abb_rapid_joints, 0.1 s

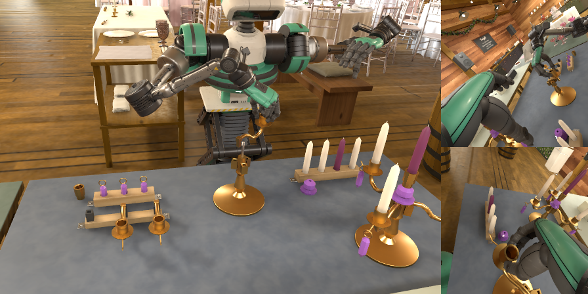R joints 70 40 -45 116 89 -82 11, 424 -26 261, -23 14 -96, 51 86 0, 22, tips 14 23 125, 24 62 126, 5 58 125, -10 43 56, -22 42 51. L joints 126 105 -88 124 141 -62 -40, 382 263 392, 25 -44 -87, -44 75 -50, 96, tips 15 12 123, 21 -106 124, 4 -106 125, -13 -107 122, -28 -104 102. Torso joints 206. Base. Camera 1386 -409 716, -85 21 -49, 22 97 4
T_ROB_R: MoveAbsJ [70.4,40.4,-45.5,115.8,88.9,-81.6,11.5], vmax, fine, tool0;
T_ROB_R: g_MoveTo 21.7;
T_ROB_R: Set_thumb [14.4,23.1,124.5];
T_ROB_R: Set_index [23.8,61.7,126.0];
T_ROB_R: Set_middle [5.3,58.0,125.0];
T_ROB_R: Set_ring [-9.9,42.8,55.9];
T_ROB_R: Set_little [-22.0,42.0,50.9];
T_ROB_L: MoveAbsJ [125.7,104.7,-88.3,123.6,141.2,-61.7,-39.8], vmax, fine, tool0;
T_ROB_L: g_MoveTo 96.0;
T_ROB_L: Set_thumb [15.1,12.0,123.1];
T_ROB_L: Set_index [21.1,-105.7,124.2];
T_ROB_L: Set_middle [4.0,-106.2,125.3];
T_ROB_L: Set_ring [-12.5,-106.9,121.5];
T_ROB_L: Set_little [-28.1,-104.4,102.2];
Set_torso [206.0];
Set_base [0.0,0.0,0.0];

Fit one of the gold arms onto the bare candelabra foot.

T_ROB_R: MoveAbsJ [70.2,36.9,-47.3,113.7,88.2,-80.9,8.3], vmax, fine, tool0;
T_ROB_R: g_MoveTo 6.7;
T_ROB_R: Set_thumb [17.8,45.5,118.5];
T_ROB_R: Set_index [21.3,47.6,121.0];
T_ROB_R: Set_middle [5.3,50.6,121.3];
T_ROB_R: Set_ring [-10.3,42.6,55.9];
T_ROB_R: Set_little [-21.5,41.8,50.4];
T_ROB_L: MoveAbsJ [125.7,104.7,-88.2,123.8,141.2,-61.6,-39.6], vmax, fine, tool0;
